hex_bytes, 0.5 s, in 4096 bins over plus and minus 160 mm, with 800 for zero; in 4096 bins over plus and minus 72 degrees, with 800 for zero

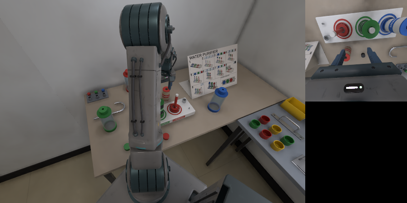R 62 571 591, 0 100 0, -93 0 -38, 69. Base. Head -52 49. Camera 1609, 0 75 66, 100 0 0

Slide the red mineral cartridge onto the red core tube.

4DB55AA638058128015FB800800800800800
